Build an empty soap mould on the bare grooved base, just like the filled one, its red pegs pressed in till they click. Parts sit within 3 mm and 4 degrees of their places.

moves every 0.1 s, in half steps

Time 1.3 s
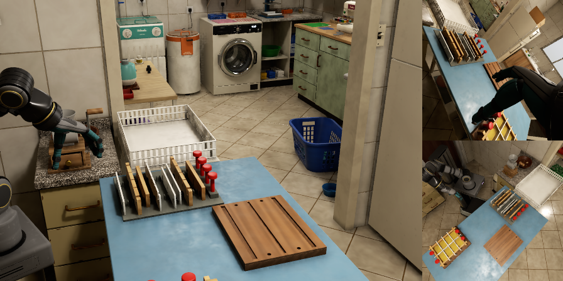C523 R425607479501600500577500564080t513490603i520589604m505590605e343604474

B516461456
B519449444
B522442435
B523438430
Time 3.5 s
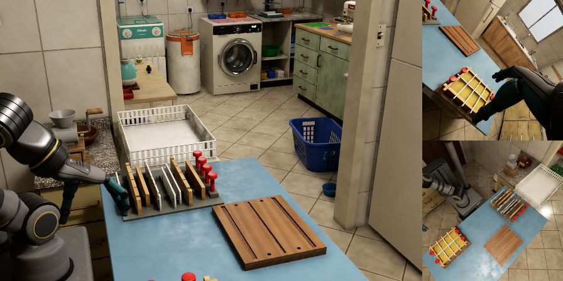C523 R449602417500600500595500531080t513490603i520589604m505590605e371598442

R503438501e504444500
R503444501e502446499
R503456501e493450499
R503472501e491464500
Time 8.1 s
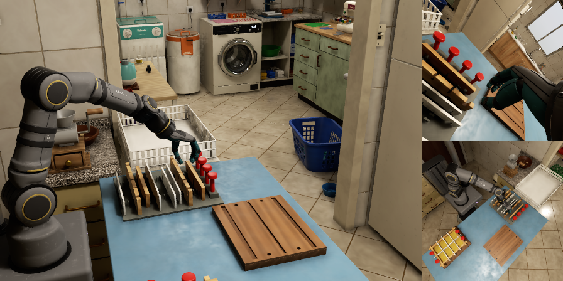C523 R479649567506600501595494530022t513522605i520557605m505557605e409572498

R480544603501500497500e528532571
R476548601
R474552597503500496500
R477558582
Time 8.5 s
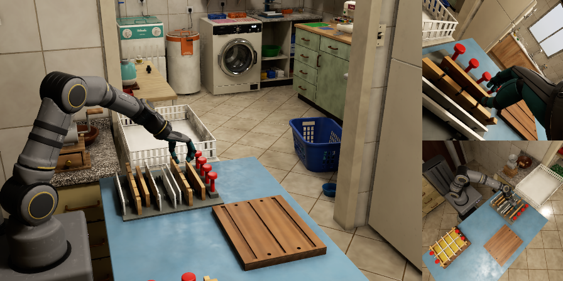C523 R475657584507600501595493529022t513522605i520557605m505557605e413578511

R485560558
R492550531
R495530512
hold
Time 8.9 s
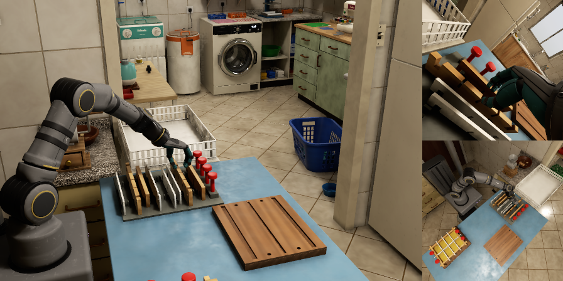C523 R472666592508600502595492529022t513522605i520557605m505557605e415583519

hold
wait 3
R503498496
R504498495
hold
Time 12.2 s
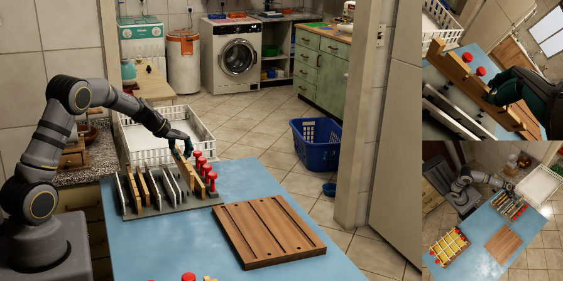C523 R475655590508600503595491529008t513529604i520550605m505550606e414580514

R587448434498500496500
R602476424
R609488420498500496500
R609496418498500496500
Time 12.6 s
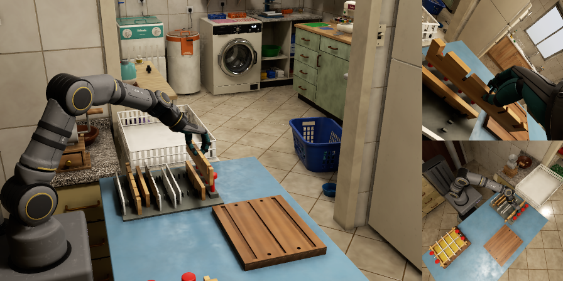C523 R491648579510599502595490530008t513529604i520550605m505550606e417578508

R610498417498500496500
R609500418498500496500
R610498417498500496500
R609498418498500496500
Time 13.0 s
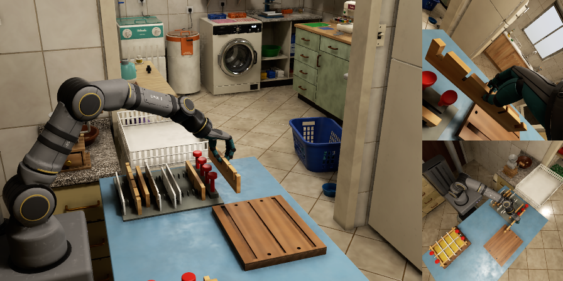C523 R510648565512599500595489530008t513529604i520550605m505550606e425580505

R609498418498502496500t500504499m500497498
R609498418497502495500
R609498418
R609498418497500495500
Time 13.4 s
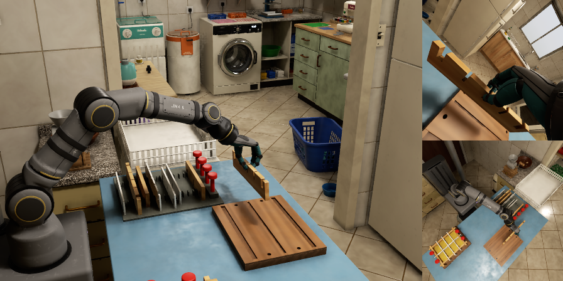C523 R529648552514599498595487529008t513528605i520550605m506549605e434586501

R609500418
R607504419500500496500
R604514423500500496500
R586544435
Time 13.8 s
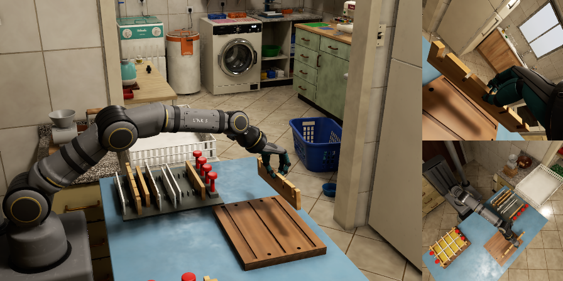C523 R548649538516599498594486530008t513528605i520550605m506549605e446597496

R563572451498500496500
R534586475
R515576490
R502550499
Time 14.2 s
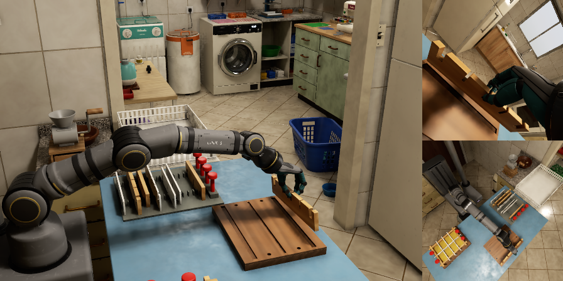C523 R556662532517599497594485530008t513528605i520550605m506549605e452608495

R498524501
hold
hold
hold
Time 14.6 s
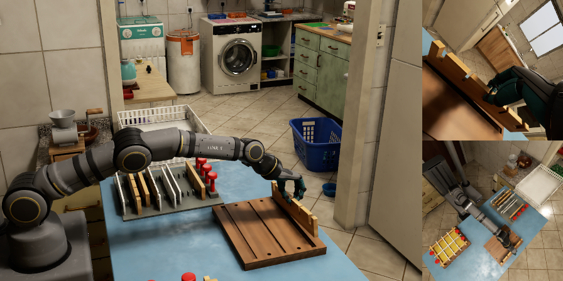C523 R556665532517598497594484530008t513528605i520550605m506549605e452609495

hold
hold
R497498499
hold
hold
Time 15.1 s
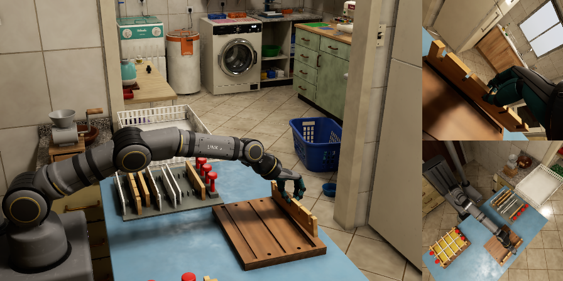C523 R556665532517598497594484530008t513528605i520550605m506549605e452609495

hold
hold
R495508496503504492500
R489516492505508484500
R488518490508504485500
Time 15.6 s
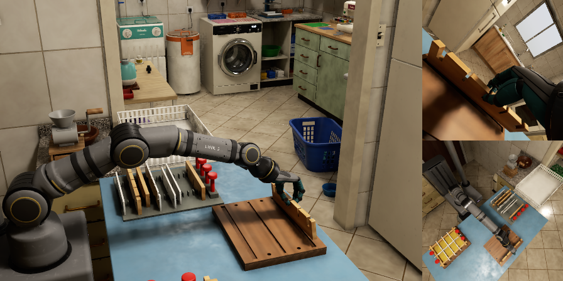C523 R555667532523597498594479527008t513528605i520550605m506549605e451606496

R492510493504496491500
R497506495502490499500
R501504497500488500500
R502504499500492504500
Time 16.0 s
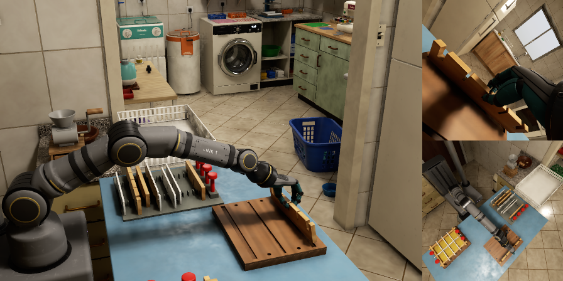C523 R555668531524597500592477531008t513528605i520550605m506549605e450604494

R504502500499498507500
R508504503498504514500
R511506503499508521500
R512510505500506522500
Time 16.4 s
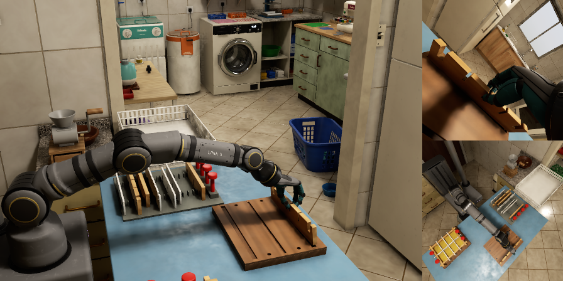C523 R556669532516599500594485529008t513528605i520550605m506549605e452609494

R510510502504504521500
R504508500
R501504497
hold
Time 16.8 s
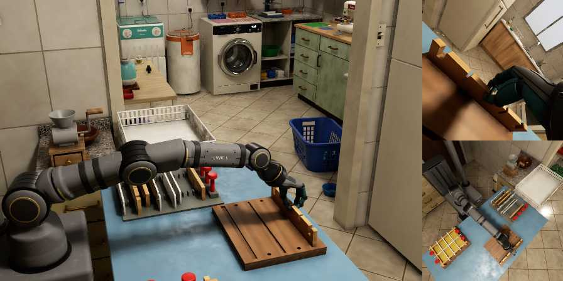C523 R556671532509600501596491528008t512529605i520550605m506549605e455617495

hold
R500500500
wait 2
Rt501503500m500498500
Rt500501500i500499500m500499500
Rt500499500i500501500m500501500
Rt500499500i500502500
Rt500498500i500503500m500502500
Rt500497500i500503500m500503500
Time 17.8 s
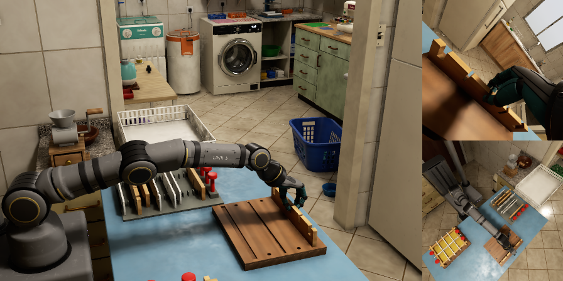C523 R556671532509600501596491528011t512527605i520551605m506551605e455617495

Rt500495500i500505500m500505500
hold
hold
hold
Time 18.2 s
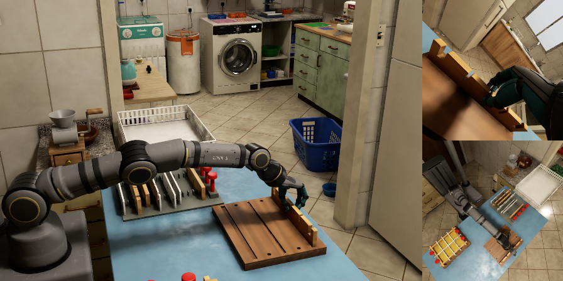C523 R556671532509600501596491528021t512522605i520556605m506555605e455617495

R499492498
R495464503
R486434507
R456430528e476422488
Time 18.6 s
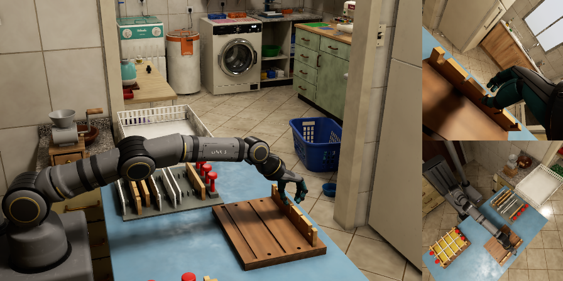C523 R555664533509600501596491528021t512522605i520556605m506556605e454614495

R424450544501500502500e457398491
R398476560
R388490563
R384498563
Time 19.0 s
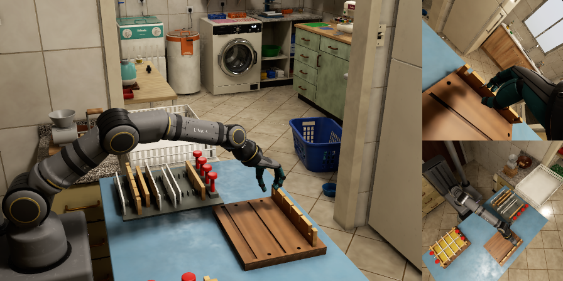C523 R539660543509600501596491528021t512522605i520556605m506556605e445597495

R383502561499500503500
R383502561
R383500561
R383500561
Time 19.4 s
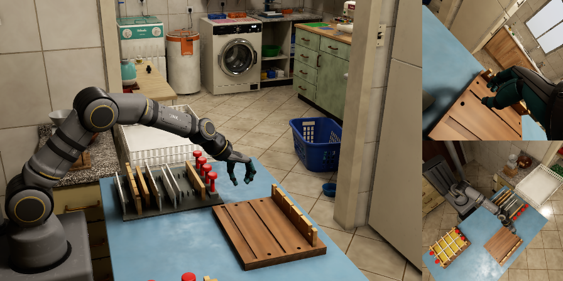C523 R518660553508600501596492528021t512522605i520556605m506556605e433585500

R383500561499498503500
R382500559
R382500559
R379500559501500502500
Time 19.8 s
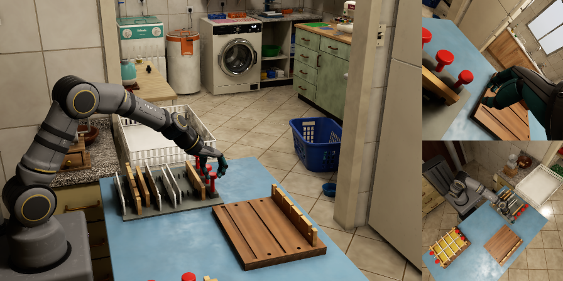C523 R498660563508600501595493529021t512522605i520556605m506556605e421579505

R379500559
R379500557
R379500557499500503500
R377500558
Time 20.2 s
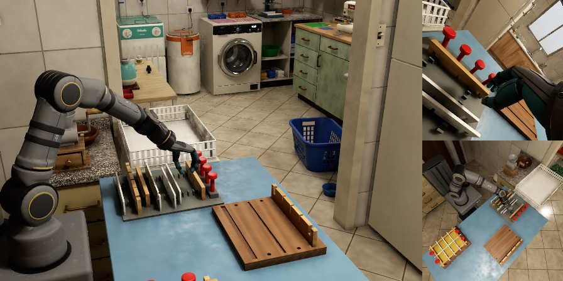C523 R476660573507600501595493529021t512522605i520556605m506556605e411575506

R376500556
R378506552499500503500
R386512549
R409528538e491506521
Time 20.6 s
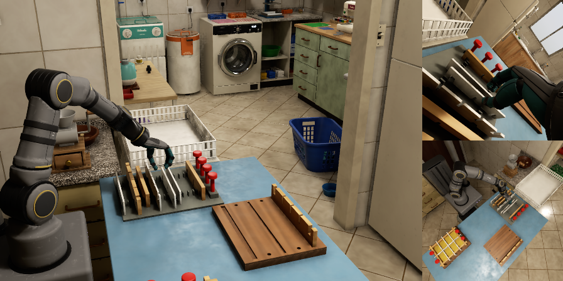C523 R455661582506600501596494529021t512522605i520556605m506556605e405574508

R437538526501500502500
R468532512
hold
hold
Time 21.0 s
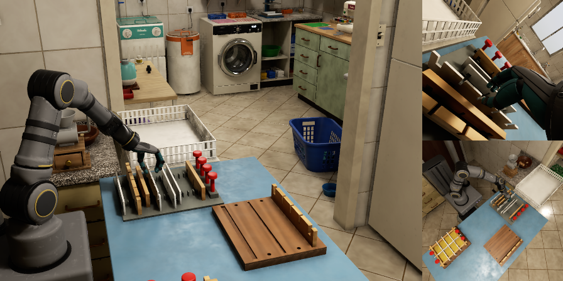C523 R449666584506600501596494529021t512522605i520556605m506556605e405576511

R502500499
hold
R504502498
R503516496500498500500
R503532496501498502500
R503540496
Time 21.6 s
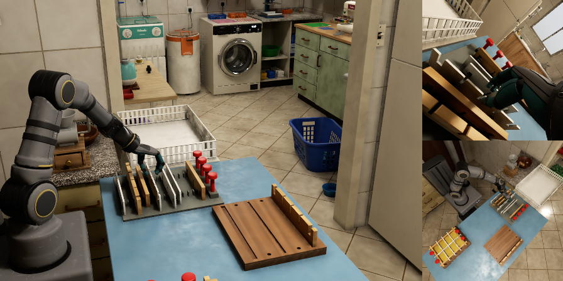C523 R449669584505600501595495530021t512522605i520556605m506556605e406576512

R504534498
R502522499
hold
R501502497
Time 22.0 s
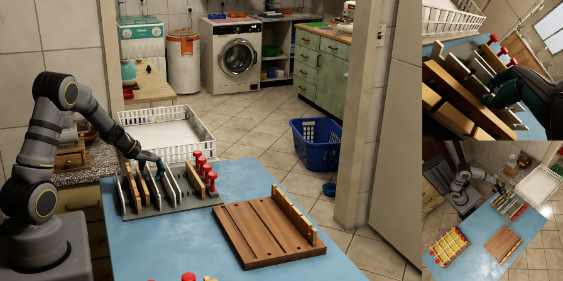C523 R449673584505600502595495530021t512522605i520556605m506556605e406578515

hold
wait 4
R504500498
hold
hold
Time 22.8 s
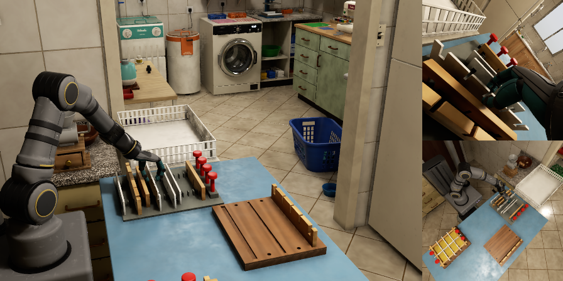C523 R450674584505600502595495530021t512522605i520556605m506556605e407578515

Rt501507500i500495500m500495500
hold
Rt500507500i500495500
Rt500506500i500494500m500495500
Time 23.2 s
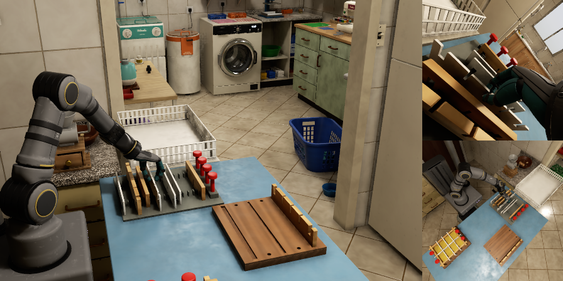C523 R450674584505600502595495530010t513528605i520552605m506551605e407578515

Rt500506500i500495500m500495500
Rt500506500i500494500m500495500
Rt500506500i500494500m500495500
Rt500503499i500497500m500499500
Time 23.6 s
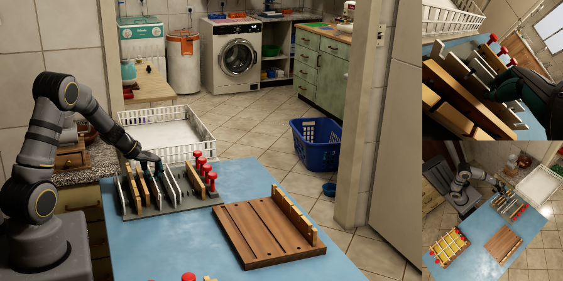C523 R450673584505600502595495530002t513532606i520547606m506547606e407578515

Rt500507497i499498498m499498498
Rm499499498
R501490497t500506498
R501474497
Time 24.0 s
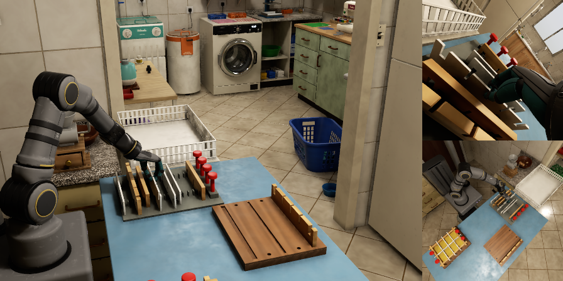C523 R450673584505600502595495530001t513533605i520547605m505547605e406578515

R502448499
R502420499
R512398494
R534390482
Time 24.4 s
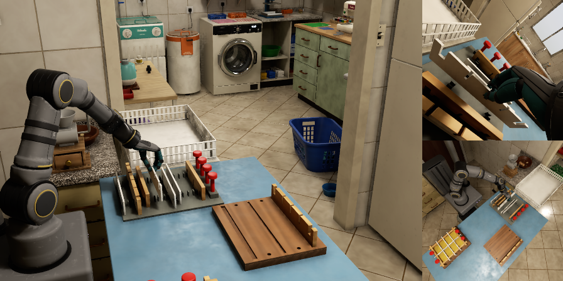C523 R450662584505600502595495530001t512533605i520547605m505547605e405574509

R563406469498500501500
R596436454497500499500
R617464443497500499500
R628486435497500499500
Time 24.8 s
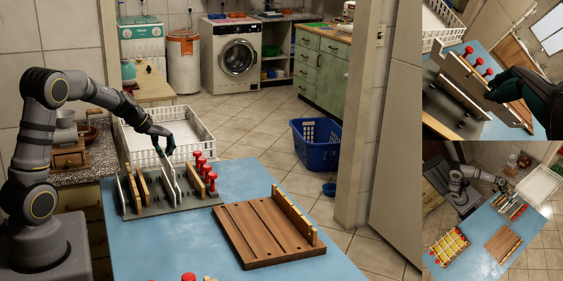C523 R464649578505600501595495530001t512533605i520547605m505547605e405572502

R627494431497500499500
R625500428
R622498427497500499500
R620500423497502499500
